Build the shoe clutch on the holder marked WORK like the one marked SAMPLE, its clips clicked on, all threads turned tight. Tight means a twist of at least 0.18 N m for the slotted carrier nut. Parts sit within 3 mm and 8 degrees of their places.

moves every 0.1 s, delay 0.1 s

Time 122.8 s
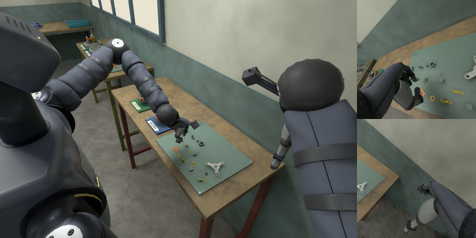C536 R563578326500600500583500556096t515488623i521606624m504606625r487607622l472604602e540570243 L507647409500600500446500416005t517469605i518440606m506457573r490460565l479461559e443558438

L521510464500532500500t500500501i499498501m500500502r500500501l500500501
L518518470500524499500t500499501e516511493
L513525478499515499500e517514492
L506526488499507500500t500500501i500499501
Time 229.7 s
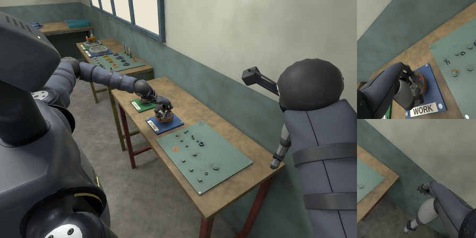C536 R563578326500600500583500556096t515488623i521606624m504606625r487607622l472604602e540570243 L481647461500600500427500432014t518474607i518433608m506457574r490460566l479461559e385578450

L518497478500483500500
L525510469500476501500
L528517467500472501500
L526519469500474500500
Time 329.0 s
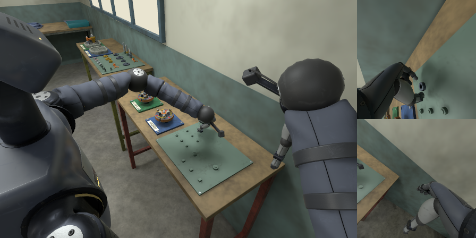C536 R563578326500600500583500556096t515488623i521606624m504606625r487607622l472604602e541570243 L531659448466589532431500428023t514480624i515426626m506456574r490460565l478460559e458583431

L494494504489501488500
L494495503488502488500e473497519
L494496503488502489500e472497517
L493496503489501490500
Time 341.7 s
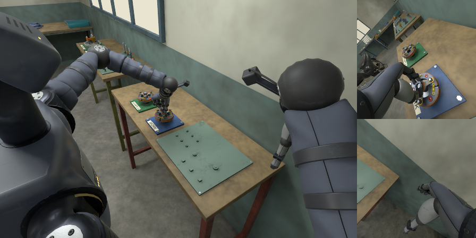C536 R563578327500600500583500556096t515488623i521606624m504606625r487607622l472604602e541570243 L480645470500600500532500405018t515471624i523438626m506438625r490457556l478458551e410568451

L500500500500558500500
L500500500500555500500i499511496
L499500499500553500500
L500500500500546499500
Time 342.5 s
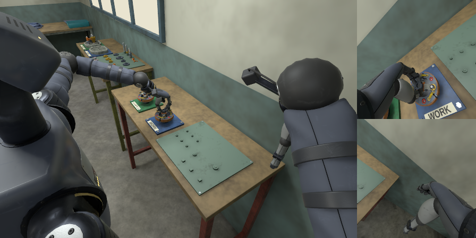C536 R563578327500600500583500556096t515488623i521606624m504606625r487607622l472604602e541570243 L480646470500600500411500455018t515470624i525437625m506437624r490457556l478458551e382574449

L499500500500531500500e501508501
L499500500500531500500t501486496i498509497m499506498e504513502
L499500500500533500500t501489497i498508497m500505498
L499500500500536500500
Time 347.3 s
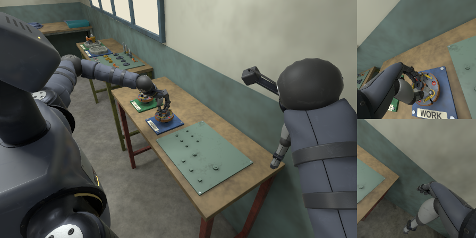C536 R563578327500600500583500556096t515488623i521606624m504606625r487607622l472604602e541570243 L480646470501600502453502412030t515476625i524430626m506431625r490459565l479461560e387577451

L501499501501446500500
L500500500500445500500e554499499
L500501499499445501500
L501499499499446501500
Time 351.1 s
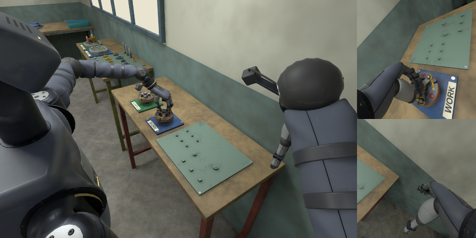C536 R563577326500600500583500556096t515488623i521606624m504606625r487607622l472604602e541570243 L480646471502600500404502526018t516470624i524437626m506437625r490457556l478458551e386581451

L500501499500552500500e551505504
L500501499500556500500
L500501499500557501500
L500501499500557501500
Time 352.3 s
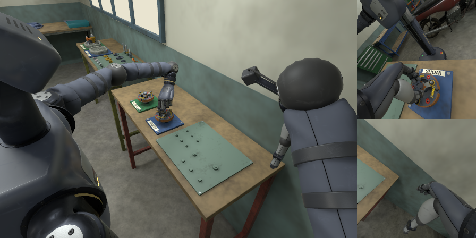C536 R563578327500600500583500556096t515488623i521606624m504606625r487607622l472604602e541571243 L481646470499600497528503596024t516474625i524435626m507435625r490457556l478458551e433585446

Lt500501500i499497500r500501504l500501504
Lr500502506l501502504
Li499500500r500502505l500501504
Li500501500r500501504l501501504
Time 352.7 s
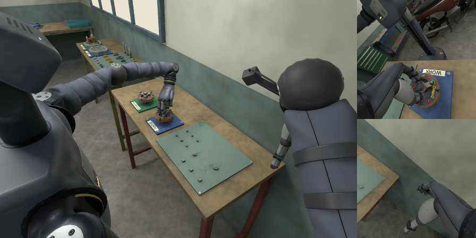C536 R563578327500600500583500556096t515488623i521606624m504606625r487607622l472604602e541571243 L481646470499600498528503596031t516477624i524430626m507431625r490459562l478461555e433585446

hold
Lr500500502
Ll500500501
hold
L500500500500495500500
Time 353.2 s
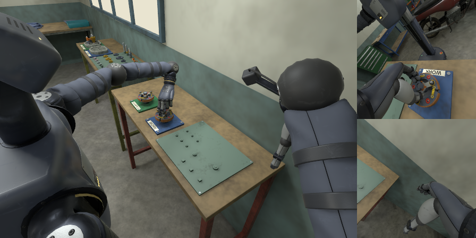C536 R563578327500600500583500556096t515488623i521606624m504606625r487607622l472604602e541571243 L481646470499600498528503596031t516476625i524431626m507431625r490460566l479461559e433585446

L500499500500486500500
L499499500500472500500
L498499501500458500500e453498513
L498499501500449500500
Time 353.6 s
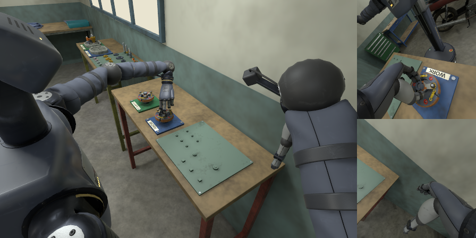C536 R563578326500600500583501556096t515488623i521606624m504606625r487607622l472604602e541571243 L481646470500600498488502599031t516476625i524431626m507431625r490460566l479461559e422585450

L498499500500446499500e436494510
L499499500500446499500
L499499499500445499500
L500499499500449499500
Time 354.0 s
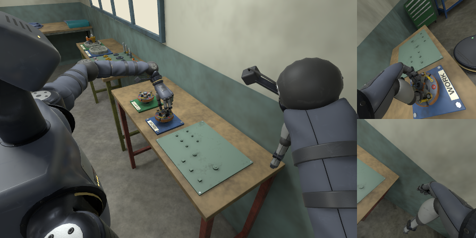C536 R563578327500600500583500556096t515488623i521606624m504606625r487607622l472604602e541570243 L480646471501600499420501559031t516476625i524431626m507431625r490460566l479461559e395582452

Re500500501 L500499500500456499500e463489495
L500500500500461499500
L500500499500464499500
L500500499500467499500
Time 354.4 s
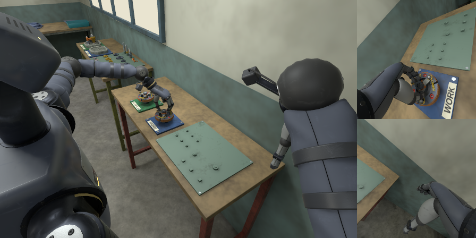C536 R563578326500600500583500556096t515488623i521606624m504606625r487607622l472604602e541570243 L480646471502600500400502509031t516476625i524431626m507431625r490460566l479461559e384579450

L500500499500469500500
L500500499500469500500
L500500500500468500500
L500500501500466500500
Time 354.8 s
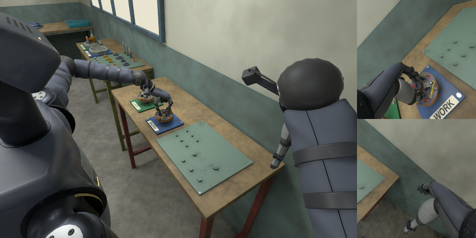C536 R563578327500600500583500556096t515488623i521606624m504606625r487607622l472604602e541570243 L480646470502600501410502457031t516476625i524431626m507431625r490460566l479461559e380578449

L500499500500465500500
L500499500500460500500
L501500500500454500500
L501500500501450500500
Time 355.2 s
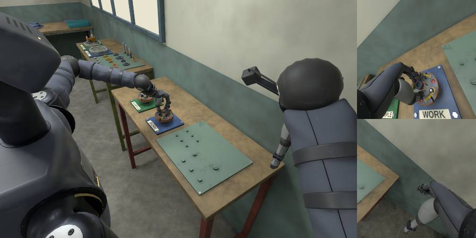C536 R563578327500600500583500556096t515488623i521606624m504606625r487607622l472604602e541570243 L480645470501600501442502419031t516476625i524431626m507431625r490460566l479461559e384578450

L501500500501447500500e548498505
L501500500500446501500
Re500500500 L501500500500445501500e554500499
L500501499500445501500
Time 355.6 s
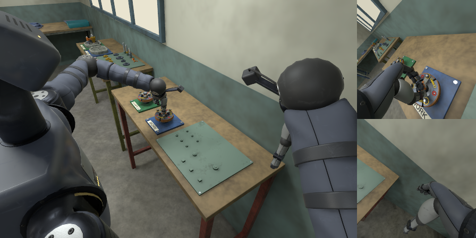C536 R563578327500600500583500556096t515488623i521606624m504606625r487607622l472604602e541570243 L480645470500600503517503401031t516476625i524431626m507431625r490460566l479461559e403578452

L501500500500446501500
Re500500501 L500501499499446501500e543502491
Re500500501 L500501499499446500500e541490489
L501499500500460500500e530488490
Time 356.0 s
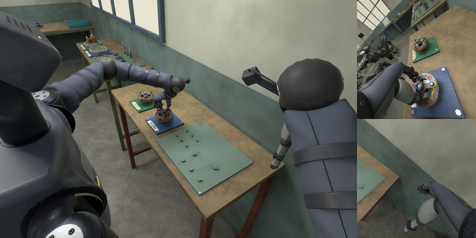C536 R563578327500600499583500556096t515488623i521606624m504606625r487607622l472604602e541570243 L480646470498600501589503454031t516476625i524431626m507431625r490460566l479461559e428578448

L500500500500480500500t499498500i500503500m500501501
L499501500500493500500t499494500i500506500m500504501e504498498
L499501500i500506500m500505500
Lt500495500i500506500m500506500
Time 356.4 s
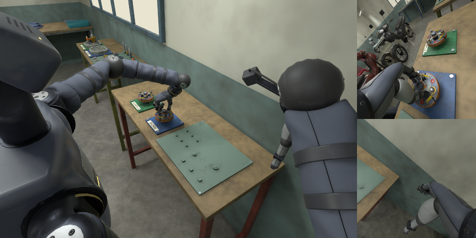C536 R563578327500600500583500556096t515488623i521606624m504606625r487607622l472604602e541570243 L480646470497600501596503472023t515473625i524435626m507434626r490460566l479461559e432577447

L500500500500500500500t501500500i500506500m500506500
Li500501500m500506500
Lt500496499i499503499m500502499
Lt501487497i499506498m499503498r500500498l500499499
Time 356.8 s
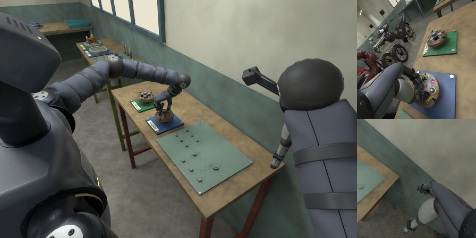C536 R563578327500600500583500556096t515488623i521606624m504606625r487607622l472604602e541570243 L480646470497600501596503472021t515474625i524437626m507438626r490460566l479461559e432577447

L501500500500501500500t501482495i499508497m499505497r500500497l501500497
L500500500500517500500t501484496l501499497
L499500500500540500500i498509497m500506497r500500497e478489507
L499500500500553500500m500507497r500500497l501499498
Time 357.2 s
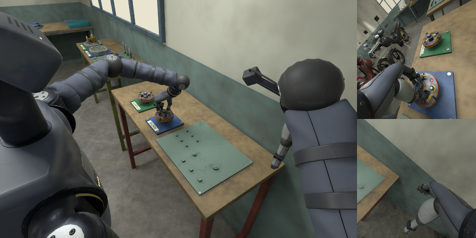C536 R563578327500600500583501556096t515488623i521606624m504606625r487607622l472604602e541570243 L481646470498600502584503446018t515471624i524438626m506438625r490460563l479460556e427574448

L499500500500556500500t501484495i498509497l500500498e460489509
L499500500500556500500t501482495i498510497m500508497r500500497l500500498
L499500500500556500500t501480494i498511497l500500498e450494506
L499500500500556500500r500499497l500499498
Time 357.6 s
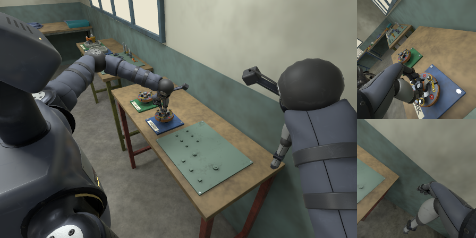C536 R563578327500600500583500556096t515488623i521606624m504606625r487607622l472604602e541570243 L480646470499600503514503401018t515471624i524438626m506438625r490460560l479460554e408571451

L499500500500557500500l500499498
L499500500500554500500m500509496r500499498l500499498e448506497
L499500501499550500500
L499500501499545499500
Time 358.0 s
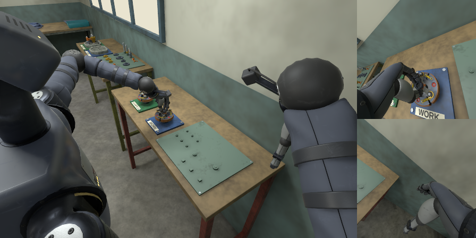C536 R563578327500600500583500556096t515488623i521606624m504606625r487607622l472604602e541570243 L480646470500600502438502422018t515470624i524437626m506438625r490459557l478459552e388573450

L499500500500537499500t500482494i498512496r499499499l500499499
L499500500500531500500e489499497
L500500501499529500500
L500500501499528500500
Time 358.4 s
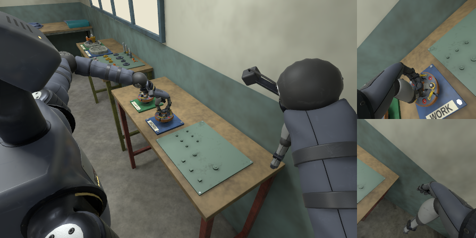C536 R563578327500600499583500556096t515488623i521606624m504606625r487607622l472604602e541570243 L480646470501600502410502457018t514470624i524438626m506437625r490458556l478458551e382574449

L499500501499528500500e500510501
L499500501500529500500e502517502
L499500501500529500500
L499500501500532500500
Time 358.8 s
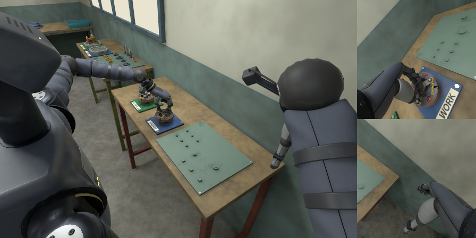C536 R563578327500600500583500556096t515488623i521606624m504606625r487607622l472604602e541570243 L480646470502600500400502504018t514470624i524438626m506437625r490458556l478458551e383578450

L500500501500538500500
L500500500500542500500
L500500500500547500500
L500500500500553500500
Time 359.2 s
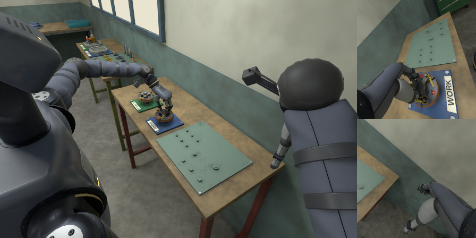C536 R563578327500600500583500556096t515488623i521606624m504606625r487607622l472604602e541570243 L480646470502600499421502561018t514470624i524438626m506437625r490458556l478458551e396582452

L501500500500557500500
L501500500500557500500e568505493
L501500500500557500500
L501500499501556501500t501484495i498510497m500508497r500499499
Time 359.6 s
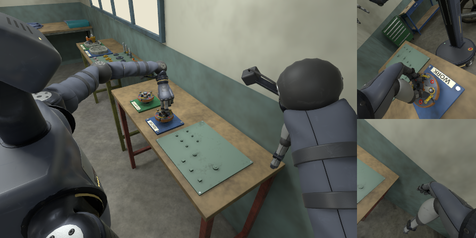C536 R563578327500600500583500556096t515488623i521606624m504606625r487607622l472604602e541571244 L480646470501600497494503600018t514471624i524438626m506438625r490458556l478458551e423585449

L501500499501538501500t500493499i499504499m500503499
L500500500501516501500t499500500i500499500m500499500r500501500
L500500500t499501500i500498500m500497500r500501501
Lt499502500i500497500m500496500
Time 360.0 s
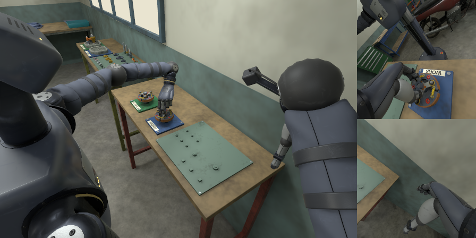C536 R563578327500600500583500556096t515488623i521606624m504606625r487607622l472604602e541571244 L481646470500600497528503596021t515473625i524437626m506437625r490458556l478458551e433586446

Lt500503499i500496500m500495500
Lt500504499i500494499m500495500r500500503l500502503
Lt500502500i500495500r500501503l500501503
Lr500503504l501502506
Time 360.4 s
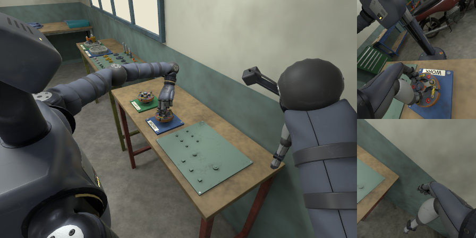C536 R563578326500600500583500556096t515488623i521606624m504606625r487607622l472604602e541571243 L481646470499600497528503596029t514476624i524432625m506432625r490459558l478459552e433586446

Lt501499500i499499500r500501506l501500504
Ll500500503
Ll500500502
Lr500500502
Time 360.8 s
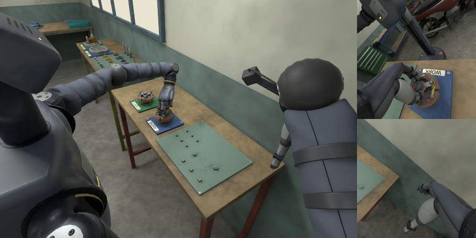C536 R563578326500600500583500556096t515488623i521606624m504606625r487607622l472604602e541571243 L481646470499600498528502596030t515476624i523430625m506431625r490460565l478460558e433586446

Lr500500502
Ll500500501
L499500500500499500500
L499499500500492500500
L500497500500482500500l501501501e484495506
L499498500500468500500
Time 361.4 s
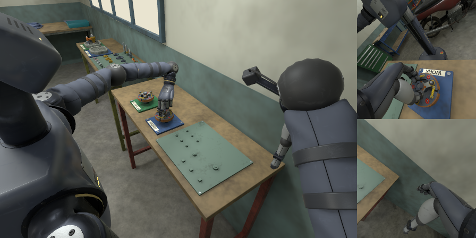C536 R563578326500600500583500556096t515488623i521606624m504606625r487607622l472604602e541570243 L481646470499600498520502598030t515476624i523430625m506431625r490460566l478460559e430585447

L499499500500454500500
L498500501500447499500e438495513
L498499501500446499500
L499499500500446499500
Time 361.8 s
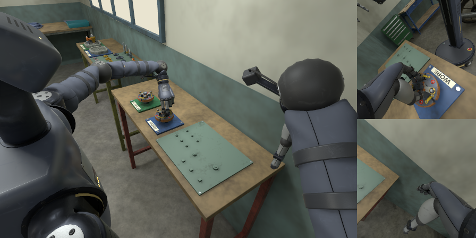C536 R563578327500600500583500556096t515488623i521606624m504606625r487607622l472604602e541570243 L481646471500600498462502593030t515476624i523430625m506431625r490460566l479461560e413584451

L500499499500446499500
L500498499500451499500
Re500500500 L500499500500458499500e466489495
L500500500501462499500
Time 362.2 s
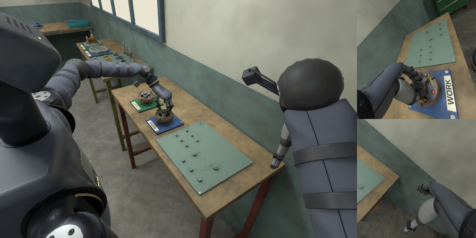C536 R563578326500600500583500556096t515488623i521606624m504606625r487607622l472604602e541570243 L480646471501600499405502532030t515476624i523430625m506431625r490460566l479461560e386580450

L500500499500465499500
L500500499500468499500
L500499499500469500500
L500499499500469500500
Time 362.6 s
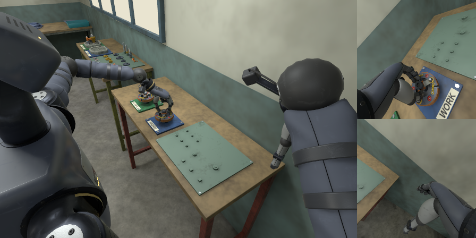C536 R563578327500600500583500556096t515488623i521606624m504606625r487607622l472604602e541570243 L480646470502600501402502482030t515476624i523430625m506431625r490460566l479461560e380578449

L500500500500467500500
L501500501500466500500
L501499501500464500500
L500500500500458500500
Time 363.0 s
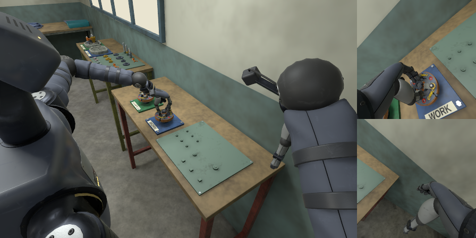C536 R563578327500600500583500556096t515488623i521606624m504606625r487607622l472604602e541570243 L480646470501600501422502437030t515476624i523430625m506431625r490460566l479461560e383578450

L501500500501452500500
L501500500501449500500
L501500500500447500500e549498504
L500500500500445500500
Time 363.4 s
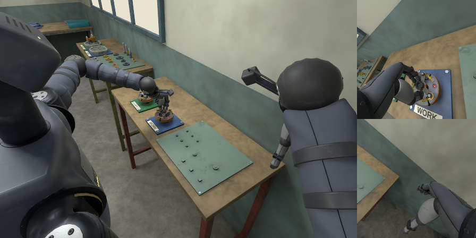C536 R563578327500600500583500556096t515488623i521606624m504606625r487607622l472604602e541570243 L480646470501600502483503402030t515476624i523430625m506431625r490460566l479461560e399578452

L501499500500445501500e555501497
Re500501500 L500501499499446501500
L500500499499446501500
Re500498500 L500500499499446501500e543502490
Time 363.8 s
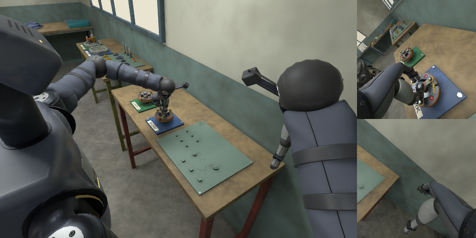C536 R563577327500600500583500556096t515488623i521606624m504606625r487607622l472604602e541570243 L480645471499600502560502420030t515476624i523430625m506431625r490460566l479461560e420579450

L500502499499449501500e539493488
L501500500500465500500e526489491
L501501500501484500500t500497500i500504500m500504500
L499501500500495500500t500496500m500505500
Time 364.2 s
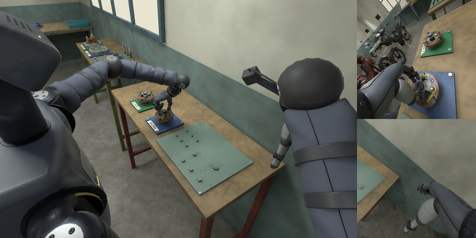C536 R563578327500600500583500556096t515488623i521606624m504606625r487607622l472604602e541571243 L480646470498600501595503470030t515476624i523430625m506431625r490460566l479461560e432577447

Li500505500
Lt500496500i500505500m500505500
L500500500t500501500i500505500m500505500
Li500505500m500505500
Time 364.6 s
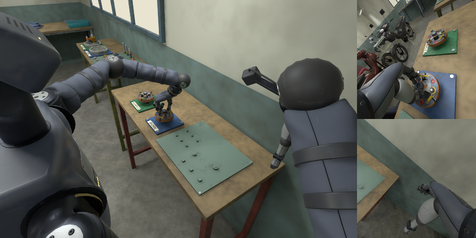C536 R563578327500600500583500556096t515488623i521606624m504606625r487607622l472604602e541571243 L480646470498600501596503472022t515473624i523436625m506437625r490460566l479461560e432577447

Lt500497499i500502499m500501499
Lt501488497i499504498m500503498r500500498l500500499
Lt502481495i499506497m500505497r500500497l500500497
Lt502480495i499508498m500507497l501500497
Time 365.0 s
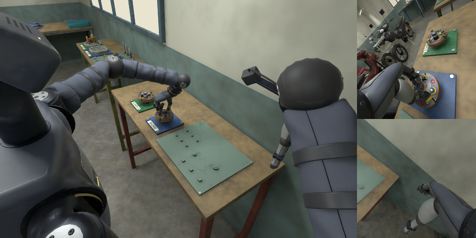C536 R563578327500600500583500556096t515488623i521606624m504606625r487607622l472604602e541571243 L480646470498600500596502472019t515472624i523437625m506438625r490460565l479461558e432577447

L500500500500504500500i499509498r500500497
L499500500500524500500t502483495m500508497r500500497l501499498e488492504
L499500501500545500500t501486496i498509497m500507497l501500498
L499500501500554500500t501488497i499507498m500506498r500500497l500500498e465486509
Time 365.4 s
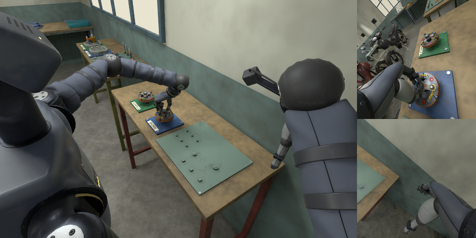C536 R563578326500600500583500556096t515488623i521606624m504606625r487607622l472604602e541570243 L480646470498600501580503440018t516471624i524437626m506439625r490460562l479460555e426574449

L499500501500556500500t501486496i499508497m500506497r500500497l500500498
L499500501500556500500t501484495i499509497m500507497l500500498e454491507
L500500500500556500500t501482495r500499497l500499498
L500500500500557500500l500499498
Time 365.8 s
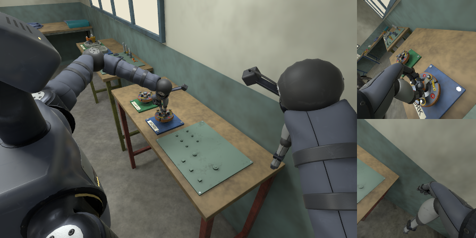C536 R563578326500600500583500556096t515488623i521606624m504606625r487607622l472604602e541571244 L480646470499600503508503400018t516471624i524437625m506439625r490460559l479460553e407571451

L500500500500556499500e445504499
L500500500500553499500
L500500500500549500500r500499499l500499499
L500500500500543500500
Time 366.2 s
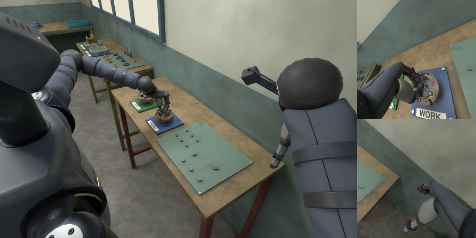C536 R563578327500600500583500556096t515488623i521606624m504606625r487607622l472604602e541571243 L480646471501600502434502425018t516470624i524436625m506438625r490459557l478459551e386573450

L500500499499535500500
L500501499499530500500t500484495i498510497m499508497r499498499e493498498
L500501499499529500500
L500500500499528500500e497508500
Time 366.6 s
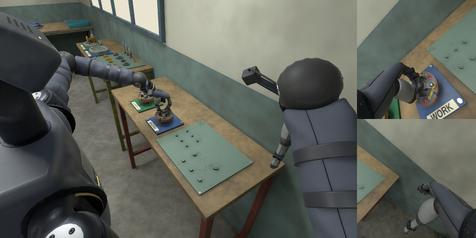C536 R563578327500600500583500556096t515488623i521606624m504606625r487607622l472604602e541570243 L480646471502600501408502460018t515470624i524436625m506438625r490458556l478458551e382573449

L500500500500528500500
L500500500500529500500t501488496i498508497m501507497e503514502
L500500500500530500500t501489497i498508498
L500500500500534500500m501506498
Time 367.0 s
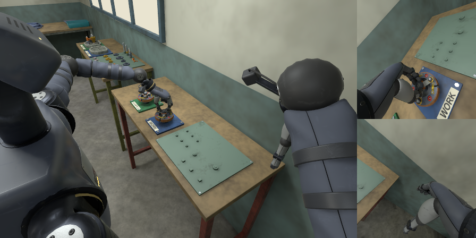C536 R563578327500600500583500556096t515488623i521606624m504606625r487607622l472604602e541571243 L480646471502600500400502507018t515470624i524436625m506438625r490457556l478458551e383579450

L500500499500539500500t500490497m500506498
L500501499500544500500t500488496i499509497
L500501499500550500500t500489497i499508498
L499500499500554500500i499507498
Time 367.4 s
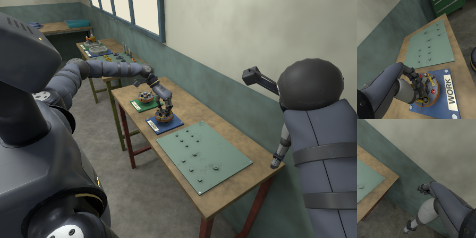C536 R563578327500600500583500556096t515488623i521606624m504606625r487607622l472604602e541571243 L481646471502600499419502558018t515471624i524437625m506438625r490457556l478458551e392581451

L499500499500556500500t501487497i498508498e563506498
L500501499500557501500t501485496i498509497m500507497
L499500499500558501500t502483495m500508497
L499500499500552501500t501488497i499507498m500505498e556500483
